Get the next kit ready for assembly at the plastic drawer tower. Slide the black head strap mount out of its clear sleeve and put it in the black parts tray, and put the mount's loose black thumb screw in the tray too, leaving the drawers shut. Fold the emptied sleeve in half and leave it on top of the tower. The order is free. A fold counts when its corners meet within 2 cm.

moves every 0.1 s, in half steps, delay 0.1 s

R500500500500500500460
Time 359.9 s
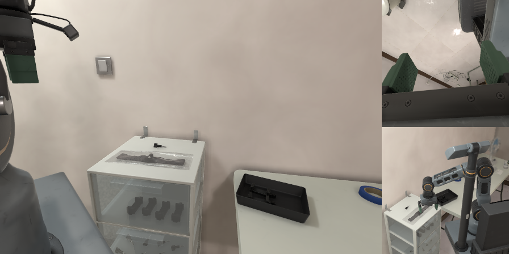C516 R412508353500600500569500428094e448429283

R503504505500502500460
R510510515500504500460
R523522533500510500500
R534536552500518500500
R546548571500522500460
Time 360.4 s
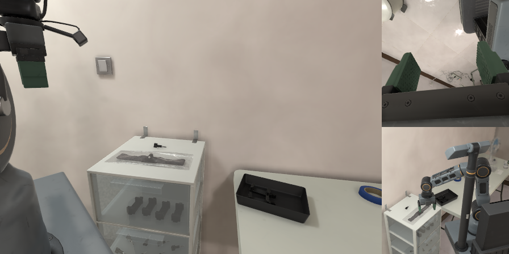C516 R417513360500600500563500423075e446430289

R557556586500526500465
R563562592502530499500
R563564594502530499500
R561564593502530499500
R562564595502530499500
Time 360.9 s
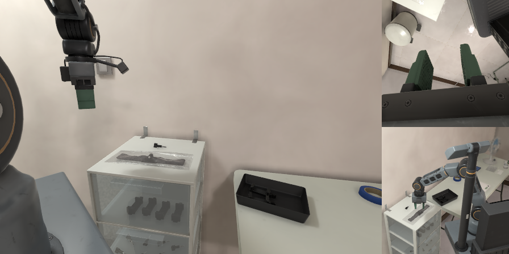C516 R433530384500600499540500409040e445437313

R562564596502530499500
R563562594502530499500
R563562592502530499500
R561564593502530499500
R562564595500530500500
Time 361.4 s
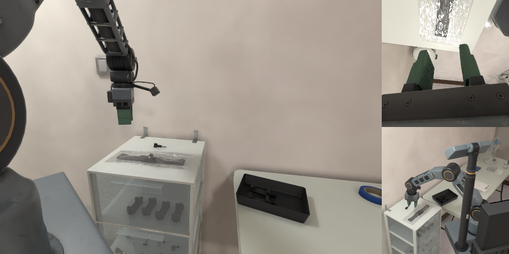C516 R450547410500600499513499401040e450455337

R562562595500530500500
R558558587502528499500
R548552577502524499500
R536538556503518501500
R524524535503512501500
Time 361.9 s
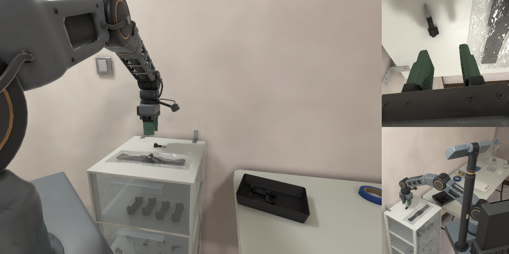C516 R464562431500600499489499401040e457483353

R511510519502506499500
hold
R499500503
hold
hold
R500506500500498500500
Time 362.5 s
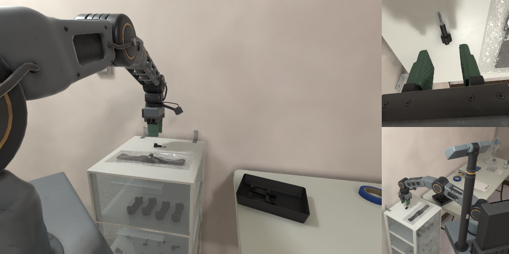C516 R465563434500600500487500401040e458487354

R502518499500494500500
R501530497500490500500
R501536497500488500500
R502534499500490500500
R502530499
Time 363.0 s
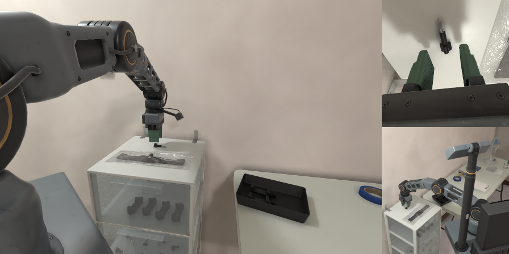C516 R466570434500600500495500400040e458492355

R502526499
R500524500
R500524500
R500522500
R499514498
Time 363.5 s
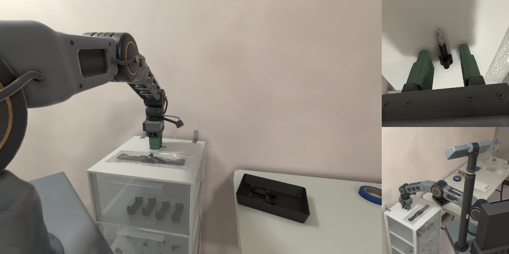C516 R466577434500600500495500400040e458496356

R499510498
hold
hold
R499504498500500500460
R499498498
hold
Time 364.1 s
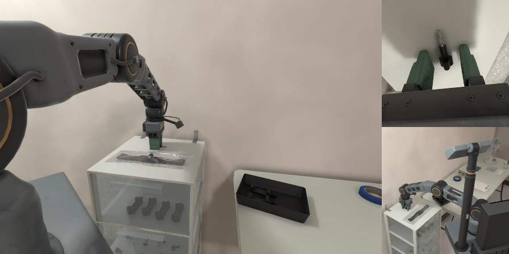C516 R466577434500600500495500400040e458495356

hold
R500498500
hold
hold
hold
R502488499
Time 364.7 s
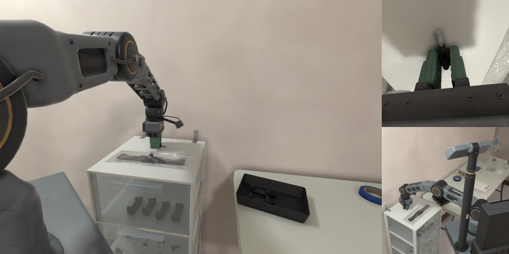C516 R466576433500600500495500400017e458495355

R501472497
R505448491
R514430482
R541424469502502499500
R569434455503504496500
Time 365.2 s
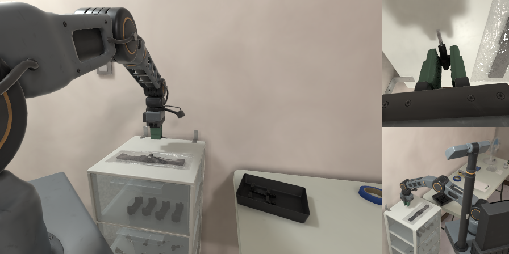C516 R470562430501600501495501400017e460480351

R594456446504506494500
R606480444505506493500
R611494444505506493500
R611496444505504493500
R609502445505504493500
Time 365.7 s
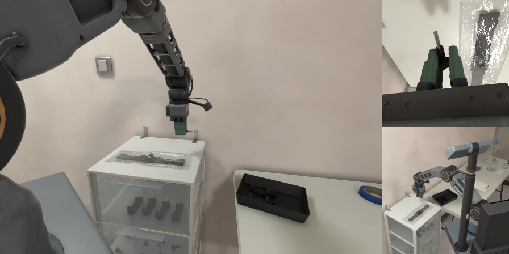C516 R498556414506600506490507401015e472465341

R610510447505506493500
R611518448505506493500
R610524451504506494500
R609532454504504494500
R607538455505504493500
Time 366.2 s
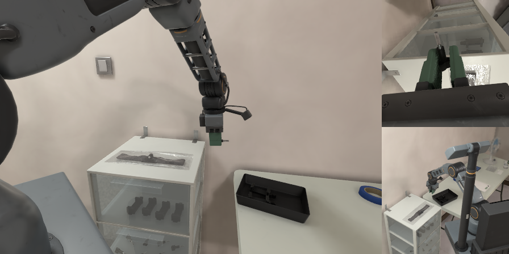C516 R528561400512599510486512402015e485466335

R607544455506504495500
R606550457505504496500
R603552461505504496500
R603552461504504494500
R603552461504504494500
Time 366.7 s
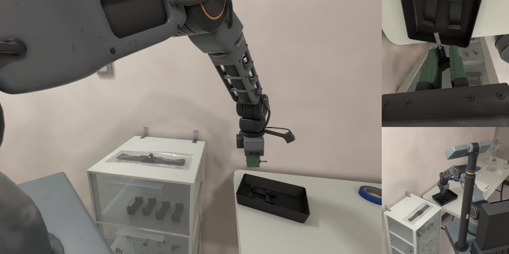C516 R557575389517598514483517403015e501478331

R600550463504504494500
R588544466505504496500
R573536471505504496500
R549524481503502496500
R529514490
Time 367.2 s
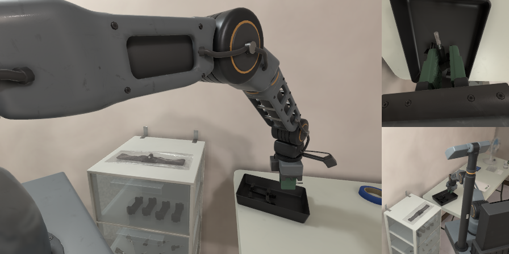C516 R579586380521596516480521404015e511495326

R513506496
hold
R500498500502500499500
hold
hold
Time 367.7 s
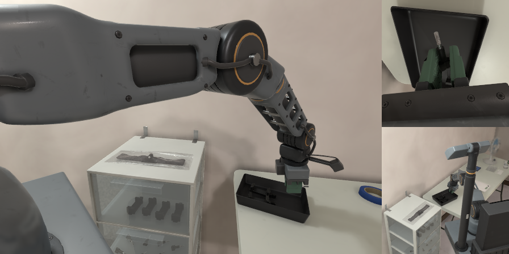C516 R581587379522596517480522404015e512496326

R497510504497496499500
R495520504497492499500
R492538506496484497500
R492548506496478495500
R492548506496482497500
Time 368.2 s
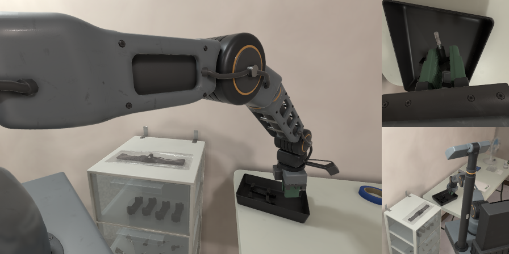C516 R579594380522596517492519402015e512502327

R495540504499488498500
R499532503
R498530501
R500526500
R500520500
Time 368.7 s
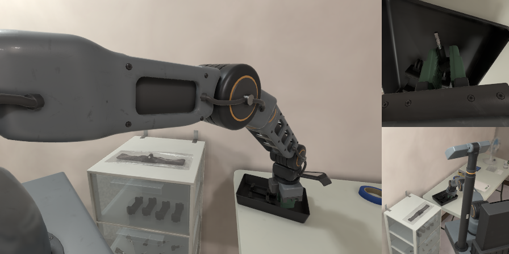C516 R579603381521596517497518402015e512511327

hold
R500502500
hold
hold
R500500500500500500511
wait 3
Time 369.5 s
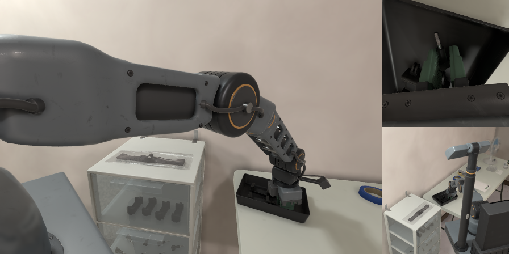C516 R578605381521596517497519402017e512513327

hold
hold
R499494498
R499482498
R497460499
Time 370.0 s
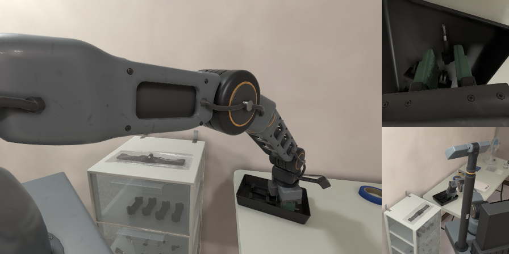C516 R578603381521596517497519402026e512510327

R494436496
R482414495498496501500
R461402497498490501500
R433404499496480502500
R408420503494470501500
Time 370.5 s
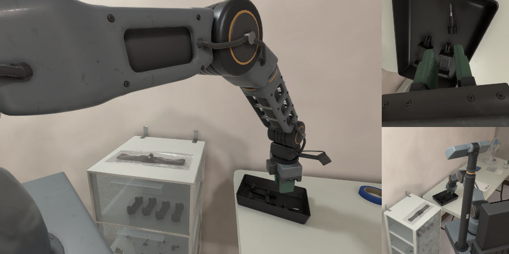C516 R569580380520596518505517402026e507483326

R394434505492462502500
R387442506491460504500
R384444508491460504500
R382448509492460502500
R381452511492460502500
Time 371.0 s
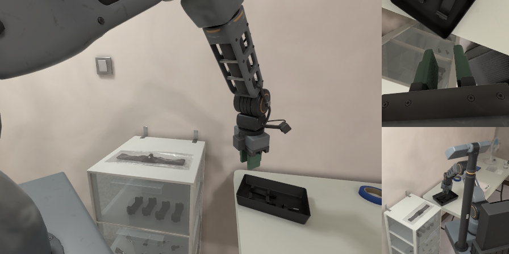C516 R539564382513598517539511409026e492460325

R378456515491460504500
R378462519491460504496
R377470522493460503500
R375478527493460503500
R375484532493462503500
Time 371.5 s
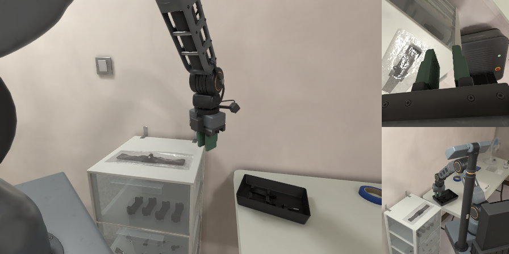C516 R506555387505599513570506429022e475449325

R374490534493464503500
R375498536493464503500
R377502540493464503500
R377506544493466503500
R379506543495466503500
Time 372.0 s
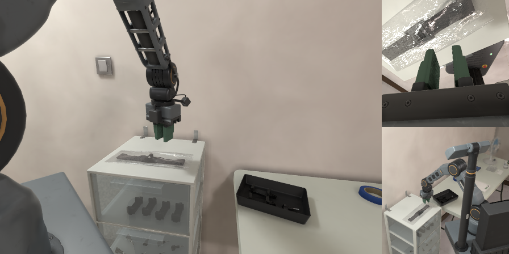C516 R473554397500600507589503455022e461449330

R378508542495464503500
R381512538495466503500
R381522538495466503500
R393532532495474503500
R416542523
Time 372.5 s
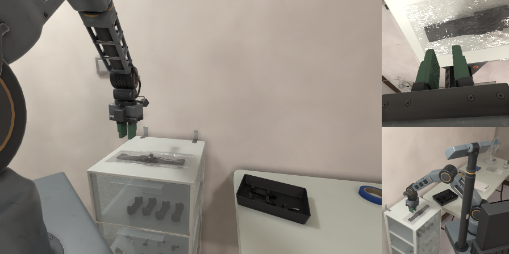C516 R441559407497600501599503484022e447458339

R440540514
R463530507
R482518504
hold
hold
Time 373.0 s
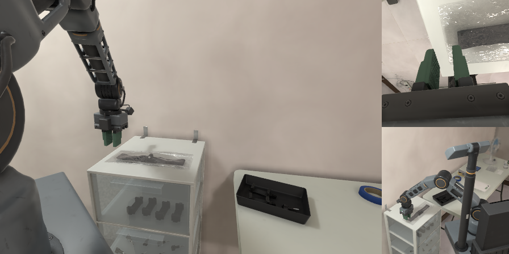C516 R432566409496600500599504484022e442464343

hold
hold
R499508498
R499518498
R499530498
R499536498
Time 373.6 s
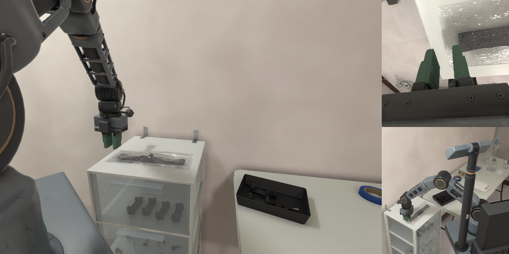C516 R432569409496600500599504484022e442466344

R499534498
R500526500
R500520500
R498516501
R489510501501502497500
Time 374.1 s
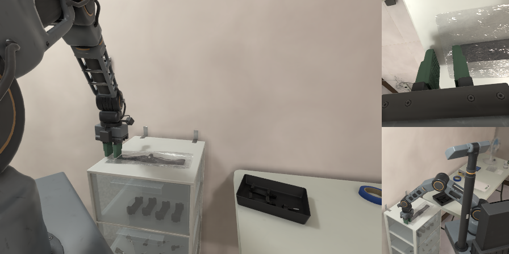C516 R431576409496600500599504484022e442470347

R480506501500502496500
R478504504498500492500
R479504503497500488500
R486506503496500482500
R491506500496500473500
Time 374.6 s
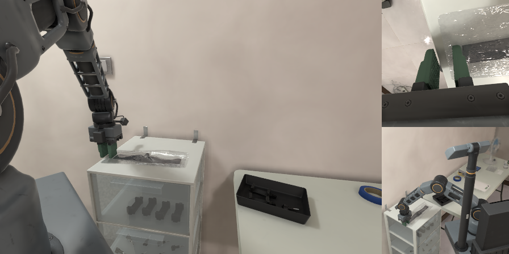C516 R426577410507600499598493484023e436473347

R496506500495502467500
R496508500494502465500
R496508500493500463500
R496506500493500463495
R496506500494500465500
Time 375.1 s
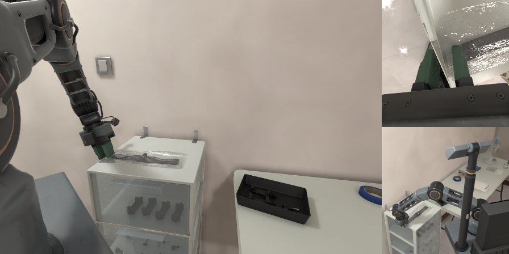C516 R425578410538592493591461485023e427482349

R497506499495500467495
R497504499497500475495
R497506499497500486495
R500506500499500494495
R502506499499500498496
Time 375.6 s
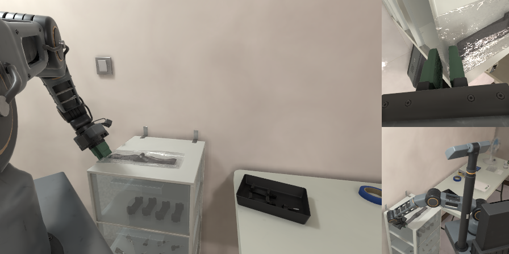C516 R424577410556583491581444486012e423490350

R500508500501500502497
R499508498501502502497
hold
R500510500499500503497
R502508499
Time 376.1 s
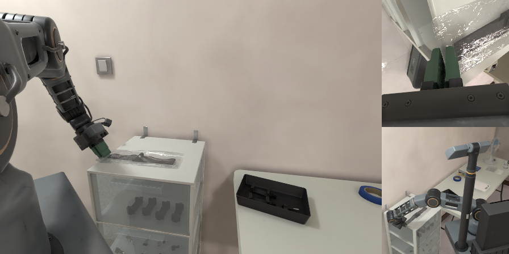C516 R424577410556583491581444486002e423490350

R502508499
R504506498
hold
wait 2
R505492497
R507478497
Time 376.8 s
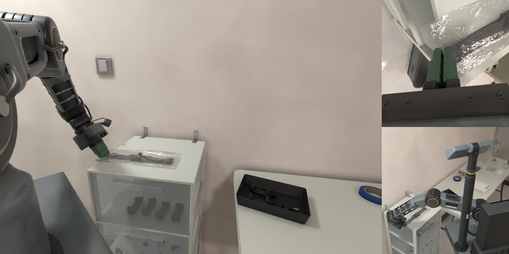C516 R424577410555583490582444486002e423489349

R507454497
R506432495
R507420492
R509418491
R507418492500500504500
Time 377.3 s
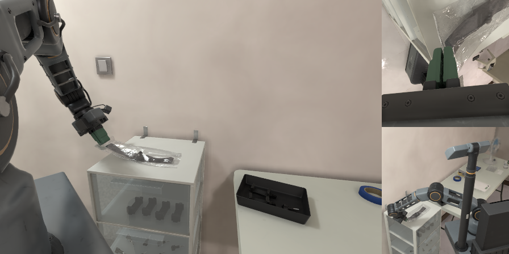C516 R426559409555583491582445486002e425475345

R507418492502500513500
R510418493503500514500
R510418493503500514500
R507420492503500514500
R510420493503502514500
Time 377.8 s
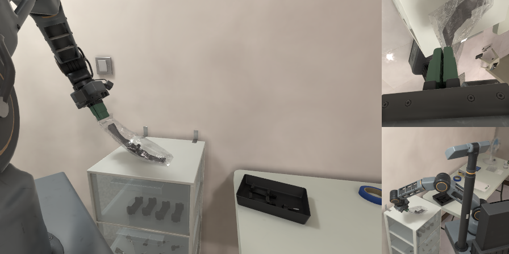C516 R428536406544590493588456485002e431458336

R513422494502500517500
R515426495502500521500
R519434493503500525500
R522440496505500529500
R523444498506500530500
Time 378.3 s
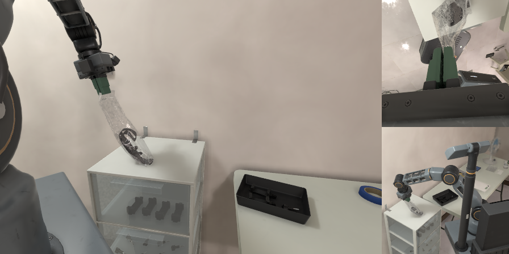C516 R433517405523597496596476484002e439447327

R525448497505500529500
R524452495505500529500
R522456496505500529500
R521460497504500527500
R519464498503500525500
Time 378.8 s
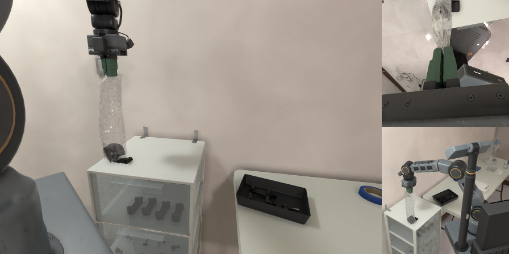C516 R439504404496600501599504483002e447441320

R514474497502500519500
R511482499502500513500
hold
hold
hold
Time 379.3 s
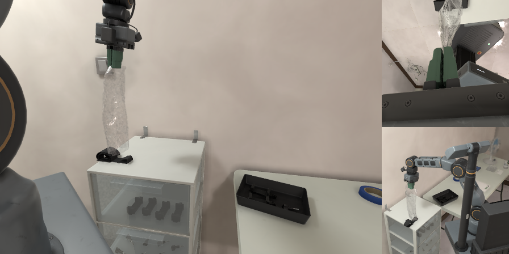C516 R441500403486599503598514484002e450440319

hold
hold
hold
hold
hold
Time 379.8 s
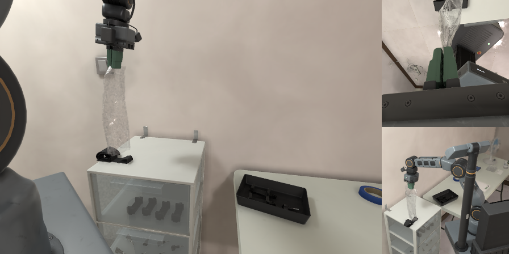C516 R441500403486599502598514483002e450440319

hold
hold
hold
hold
hold
